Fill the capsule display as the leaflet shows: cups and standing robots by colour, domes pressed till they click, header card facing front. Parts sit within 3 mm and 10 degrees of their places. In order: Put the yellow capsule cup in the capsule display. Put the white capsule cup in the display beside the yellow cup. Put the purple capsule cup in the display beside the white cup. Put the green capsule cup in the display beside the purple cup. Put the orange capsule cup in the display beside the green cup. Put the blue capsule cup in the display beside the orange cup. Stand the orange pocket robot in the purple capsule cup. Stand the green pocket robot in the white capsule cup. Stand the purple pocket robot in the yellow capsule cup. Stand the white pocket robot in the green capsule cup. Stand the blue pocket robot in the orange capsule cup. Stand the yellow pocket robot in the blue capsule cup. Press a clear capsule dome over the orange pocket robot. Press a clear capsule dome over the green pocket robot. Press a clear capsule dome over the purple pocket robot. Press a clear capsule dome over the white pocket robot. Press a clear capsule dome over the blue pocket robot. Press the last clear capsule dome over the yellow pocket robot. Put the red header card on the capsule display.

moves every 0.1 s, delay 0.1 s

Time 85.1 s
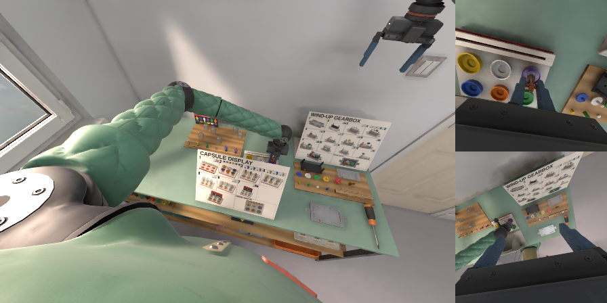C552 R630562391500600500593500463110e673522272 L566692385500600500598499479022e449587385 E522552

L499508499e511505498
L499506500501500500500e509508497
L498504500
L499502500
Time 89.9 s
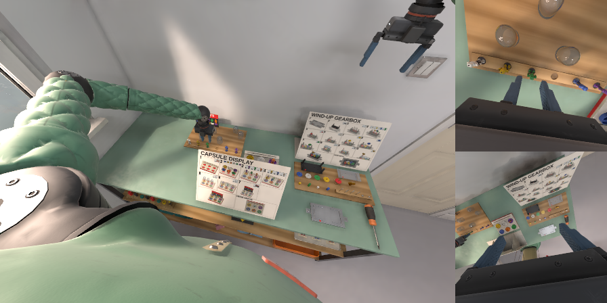C552 R631562391500600500593500463110e674522272 L464689419500600500597500476037e368568366 E522552

hold
hold
hold
L500501499
L500505499
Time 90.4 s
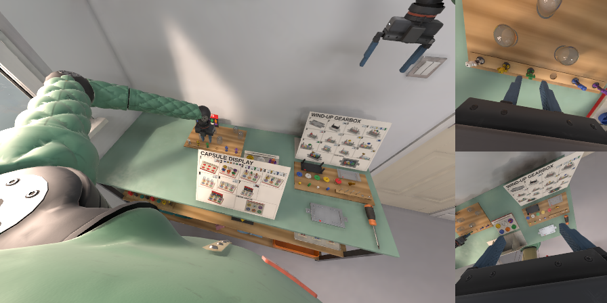C552 R631562391500600500593500463110e674522272 L464689419500600500597500476037e368568366 E522552

L500510499
L500514500
L501516500
L501515498
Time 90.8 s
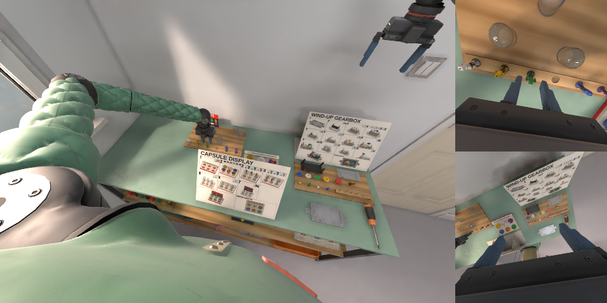C552 R631562391500600500593500463110e674522272 L464695419500600500597500476037e370571367 E522552

L501512498
L500507499
hold
hold
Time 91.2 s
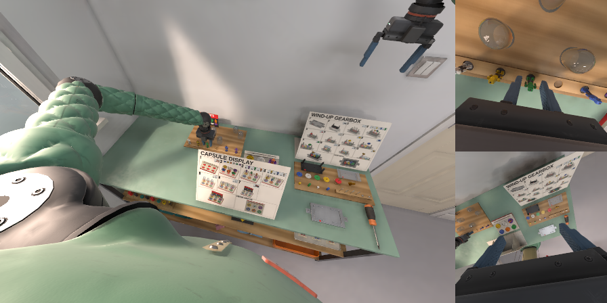C552 R631562391500600500593500463110e674522272 L464699419500600500597500476037e371574367 E522552

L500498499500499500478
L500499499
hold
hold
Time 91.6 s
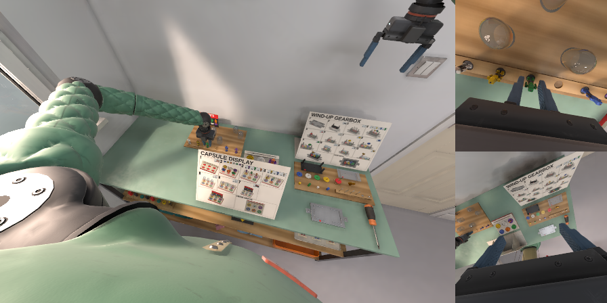C552 R631562391500600500593500463110e674522272 L464700419500600500597500477023e371574367 E522552

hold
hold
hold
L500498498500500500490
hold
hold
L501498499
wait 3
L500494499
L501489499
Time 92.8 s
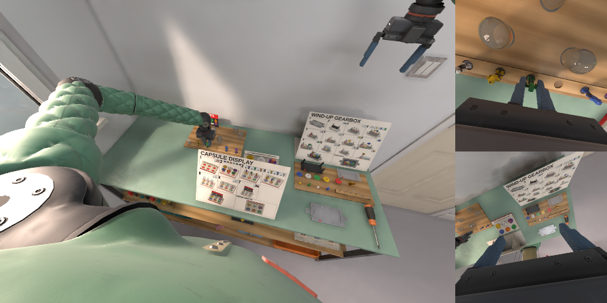C552 R631562391500600500593500463110e674522272 L464700419500600500597500477022e371574367 E522552

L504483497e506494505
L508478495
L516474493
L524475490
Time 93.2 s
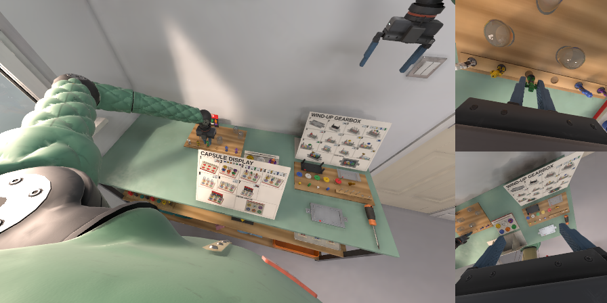C552 R631562391500600500593500463110e674522272 L466693418500600500597500477023e370571367 E522552

L535477487
L542482484e529501517
L548486481e536502520
L550488481e539504520
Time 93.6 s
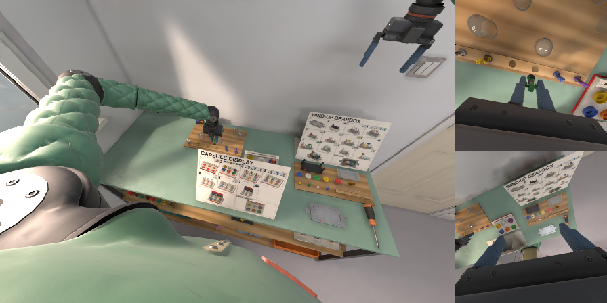C552 R631562391500600500593500463110e674522272 L480685414500600500597500477022e376569371 E522552

L550491481e541507519
L551492480500499500500e543509518
L550495480e545509517
L550498481
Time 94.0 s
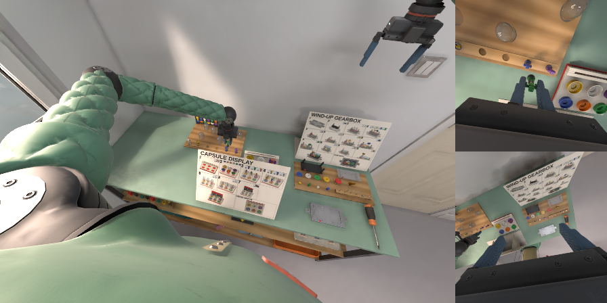C552 R631562391500600500593500463110e674522272 L501681406500600500597500477022e390570378 E522552

L550502481
L550505481e550515512
L550506481e551515510
L549507481e552515508
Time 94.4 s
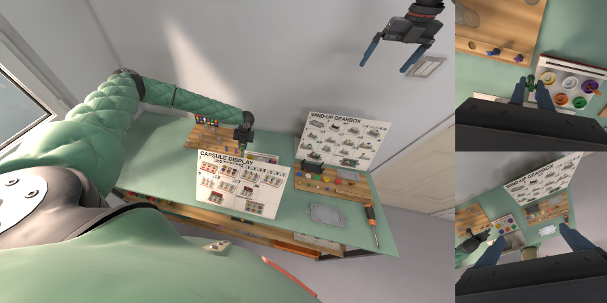C552 R631562391500600500593500463110e674522272 L523682398500600500597500478022e408574384 E522552

L544509482500499499500e548516505
L540510484e545516503
L531510487
L523509490501500500500
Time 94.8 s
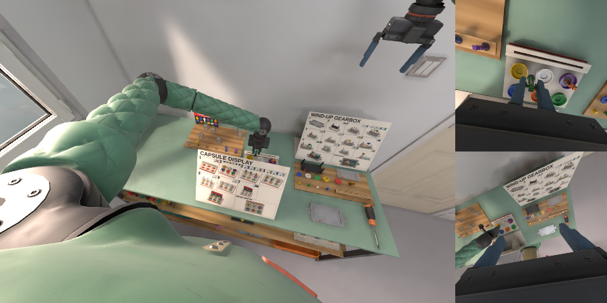C552 R630562391500600500593500463110e673522271 L542686391500600499598500479022e426579386 E522552

L513506494
L506504497
L501502499
hold
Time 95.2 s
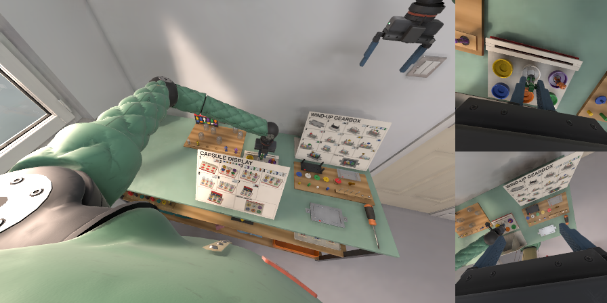C552 R630562391500600500593500463110e673522272 L549690388500600500598500479022e433583386 E522552

hold
hold
hold
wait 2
L497499500
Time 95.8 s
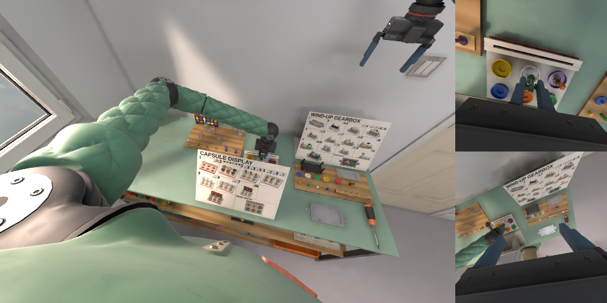C552 R630562391500600500593500463110e673522271 L549690388500600500598500479022e433583386 E522552

hold
hold
hold
hold
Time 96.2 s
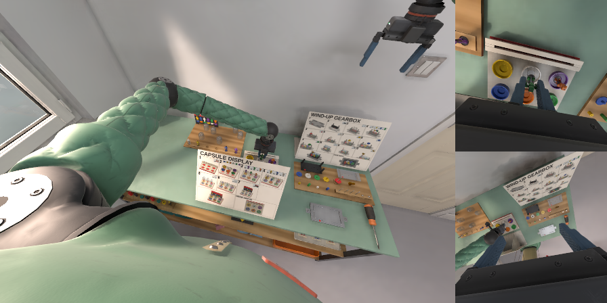C552 R630562391500600500593500463110e673522271 L549691388500600500598500479022e433583386 E522552

L499500499
L498502499
L498506499
L498509499
L499510499
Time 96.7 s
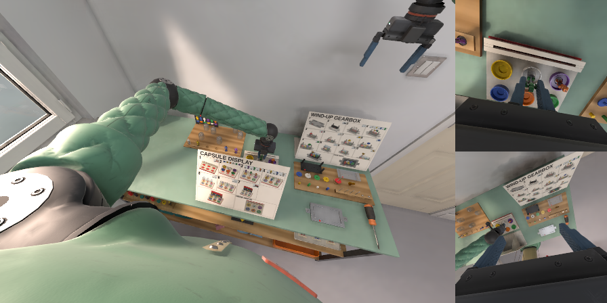C552 R630562391500600500593500463110e673522272 L549693388500600500598500479022e433585386 E522552

L499510500
L499507500
L499504500
hold
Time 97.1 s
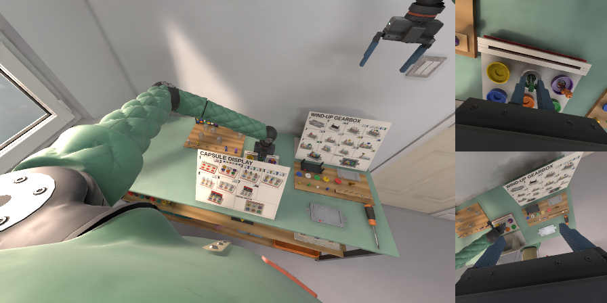C552 R630562391500600500593500463110e673522271 L549697388500600500598500479022e434587385 E522552

L498499499
L498499499
hold
L499499499500500500515
hold
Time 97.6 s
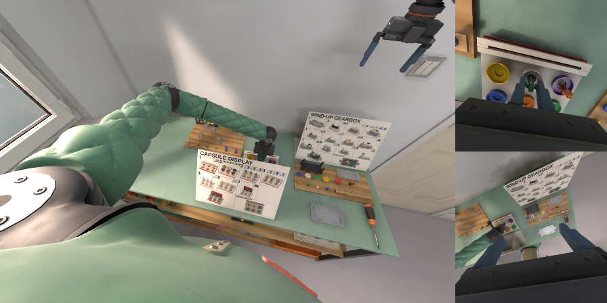C552 R630562391500600500593500463110e673522272 L549697388500600500598500479028e434587385 E522552

hold
hold
hold
L499494499e506498501
L499488500
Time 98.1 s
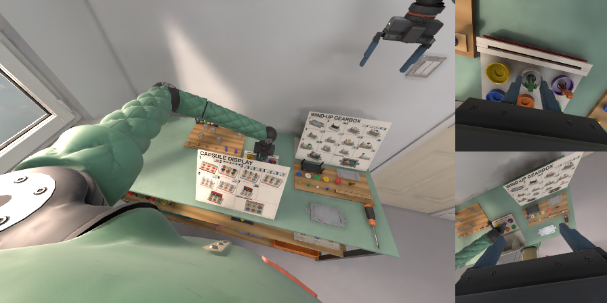C552 R630562391500600500593500463110e673522271 L549697388500600500598500479037e434587385 E522552

L498480500
L496474500
L492470503
L486472506e491485503
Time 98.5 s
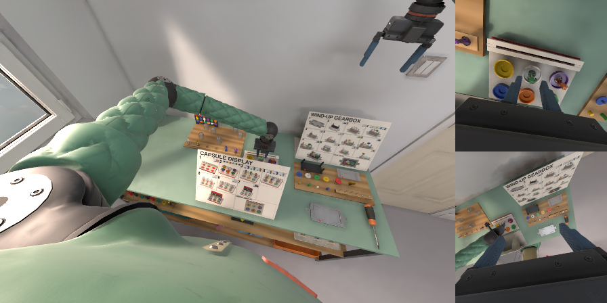C552 R630562391500600500593500463110e673522271 L548688389500600500598500479037e432583386 E522552

L477478511
L469488514
L460499518500501500500
L455507521e469501494
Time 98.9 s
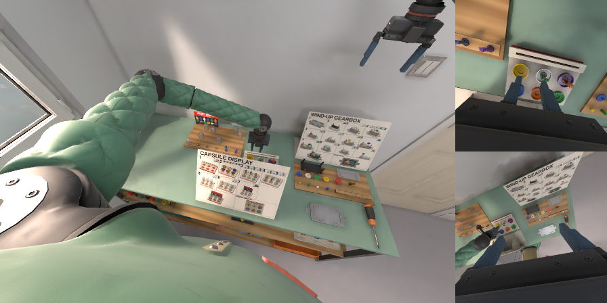C552 R630562391500600500593500463110e673522272 L535681395500600501598500478037e418576386 E522552

L454511522499501500500e473501494
L456511521500501500500e475500494
L462510517500501500500
L471507513
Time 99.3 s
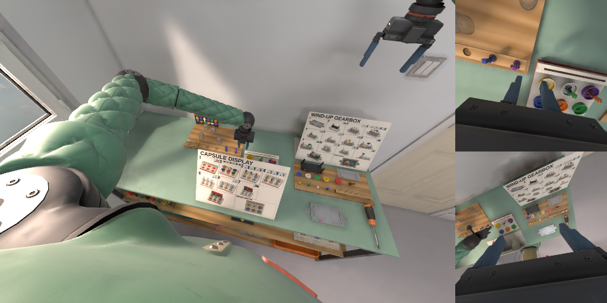C552 R631562391500600500593500463110e674522271 L519686403500600500597500477037e408575384 E522552

L480504509
L488502505
L494501502
hold
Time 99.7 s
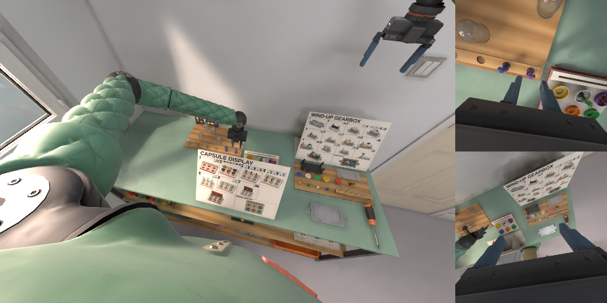C552 R631562391500600500593500463110e674522271 L512689407500600500597500476037e401576382 E522552

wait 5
L500498499
hold
hold
hold
L500502499500501500500
L500506499500502500500
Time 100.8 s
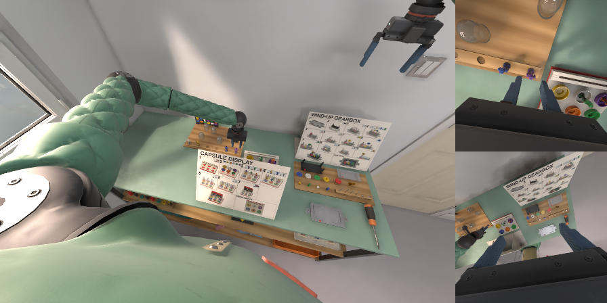C552 R631562391500600500593500463110e674522271 L512689407500600500597500476037e401576381 E522552

L500511499
L500514499
L500516498
L499516499e512511501
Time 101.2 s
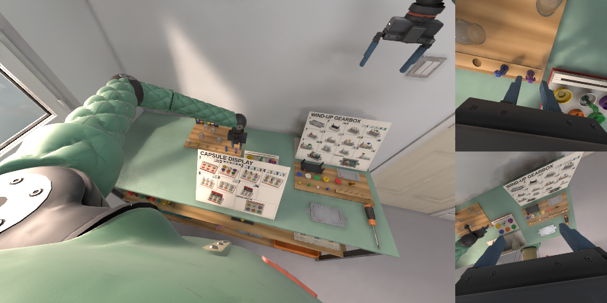C552 R631562391500600500593500463110e674522272 L512693407500600500597500475037e402578381 E522552

L499513499e513508502
L500508499
L500503499
L499500499
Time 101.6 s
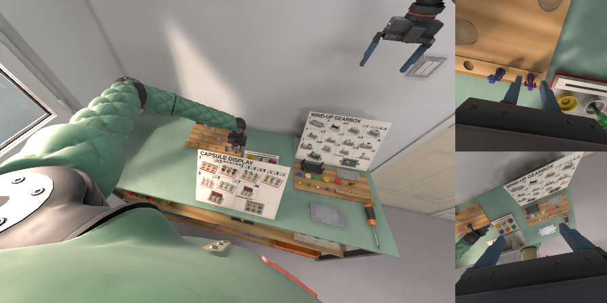C552 R630562391500600500593500463110e674522271 L512699407500600500597500475037e404581381 E522552

hold
L499498499500500500478
hold
hold
hold
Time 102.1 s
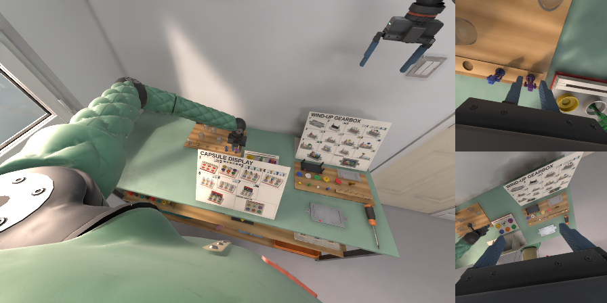C552 R631562391500600500593500463110e674522271 L512699407500600500597500475023e404581381 E522552

hold
hold
L500499499501500500490
hold
hold
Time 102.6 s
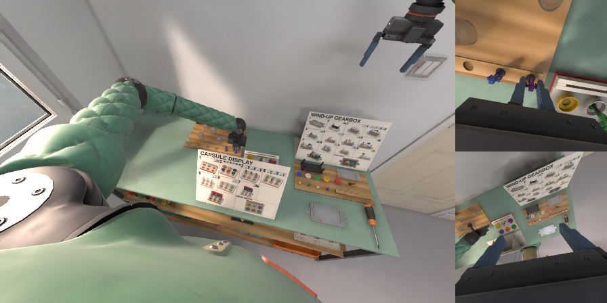C552 R630562391500600500593500463110e674522271 L512699407500600500597500475022e404581381 E522552

L499494499
L500489498
L503482496
L508478493
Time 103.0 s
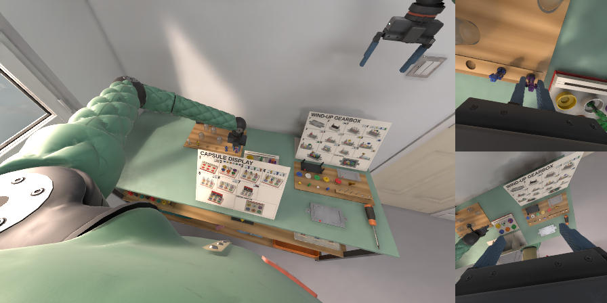C552 R630562391500600500593500463110e674522271 L512697407500600500597500475022e404580381 E522552

L515476488500499500500
L523478482e519497506
L529487478500498500500e527501507
L532496475e533506507
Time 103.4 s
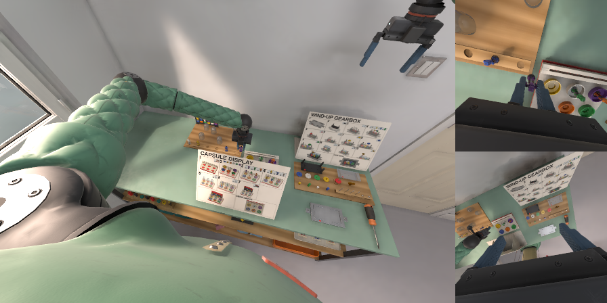C552 R631562391500600500593500463110e674522272 L522688400500600501597500477022e408577384 E522552

L529502477499498500500
L522503482
L513504488500499500500
L506504494
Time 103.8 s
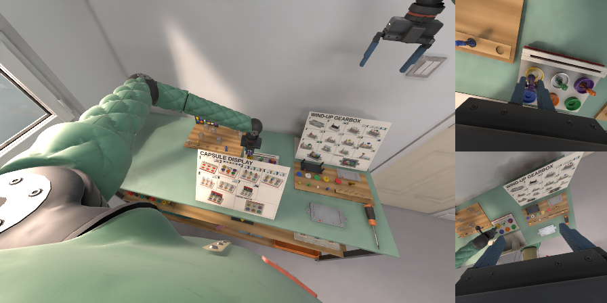C552 R630562391500600500593500463110e673522271 L531689393500600500598500478022e415579385 E522552

L501502497
L499500499
hold
hold
hold
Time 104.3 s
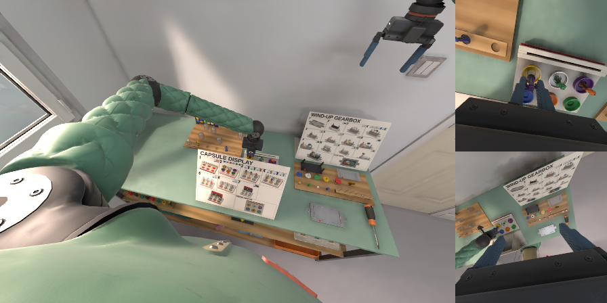C552 R630562391500600500593500463110e673522271 L532690392500600500598500479022e418580385 E522552

hold
hold
hold
L498499500
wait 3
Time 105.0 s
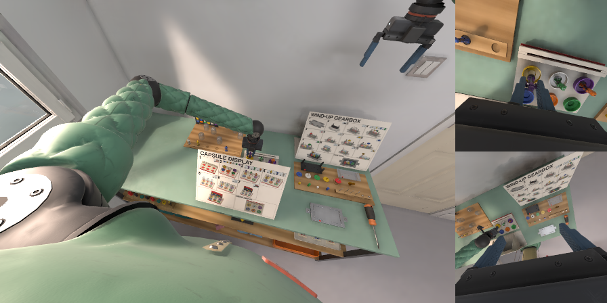C552 R630562391500600500593500463110e673522271 L532691392500600500598500479022e418580385 E522552

L499500499
L500502498
L500506498
L499509499
L498510499
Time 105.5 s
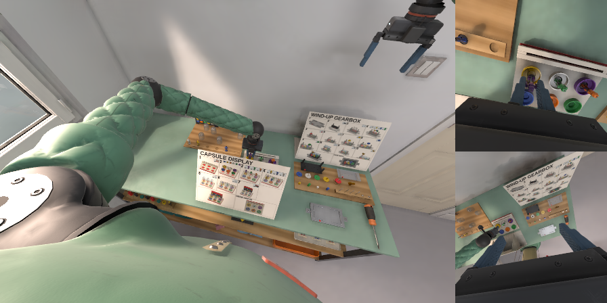C552 R630562391500600500593500463110e673522272 L532693392500600500598500479022e418582385 E522552

L499509499
L499507499
L499504499
hold
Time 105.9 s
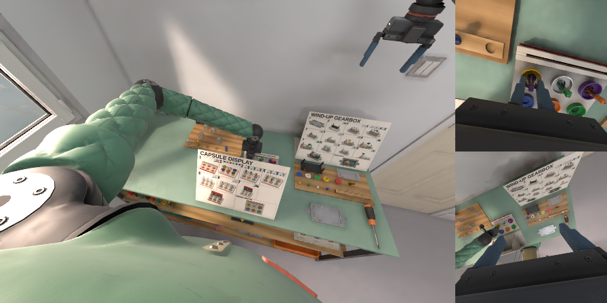C552 R630562391500600500593500463110e673522271 L532697392500600500598500479022e419584384 E522552

hold
L499499500
hold
L499499499500500500515
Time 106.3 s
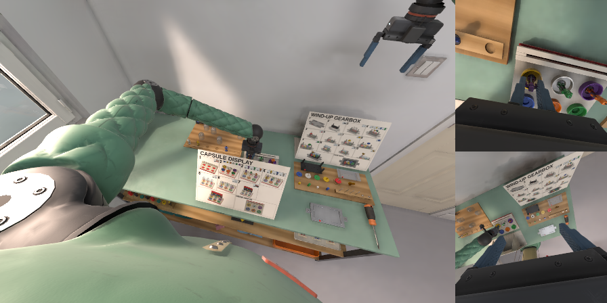C552 R630562391500600500593500463110e673522272 L532697392500600500598500479022e419584384 E522552

hold
hold
hold
hold
L499494500
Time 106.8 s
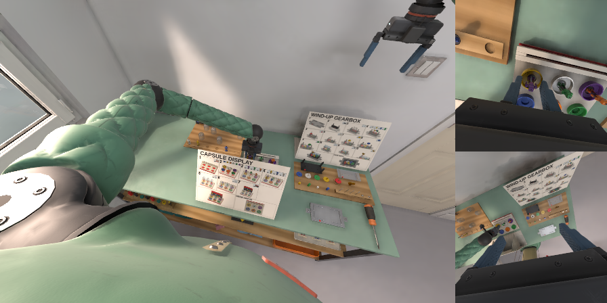C552 R630562391500600500593500463110e673522271 L532697392500600500598500479037e419585384 E522552

L499488500e504495502
L499479500e502490503
L497472500e498487503
L490468502e491485502
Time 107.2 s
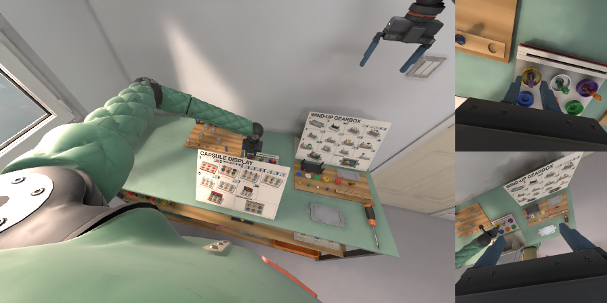C552 R630562391500600500593500463110e673522271 L532693392500600500598500479037e418581385 E522552

L483469505
L473475508
L463483512
L454494515e467492492
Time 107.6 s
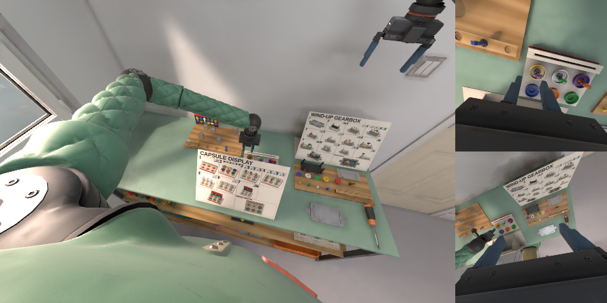C552 R630562391500600500593500463110e673522271 L526680394500600500598500479037e409574385 E522552

L449501517500501500500e466494490
L445505518e463498487
L446505518e465499486
L445505518e467497486
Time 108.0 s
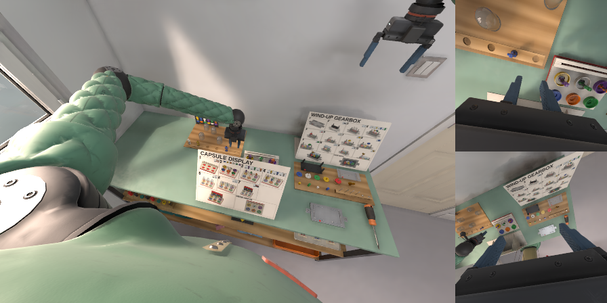C552 R631562391500600500593500463110e674522272 L505680401500600500598500478037e392571379 E522552

L447504518e470497486
L446505518500501500500e471498485
L446505518e473497485
L447505517
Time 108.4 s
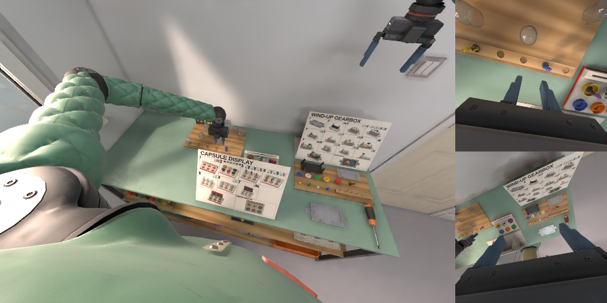C552 R631562391500600500593500463110e674522272 L482683409500600500597500477037e376568372 E522552

L448504517
L447504518
L448505517e483498488
L449505516e486496490
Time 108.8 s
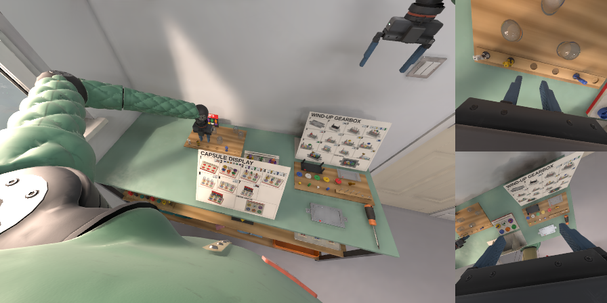C552 R631562391500600500593500463110e674522272 L459685418500600500597500477037e363567363 E522552

L451503517500501501500
L459502514
L467502510
L478501506501500500500
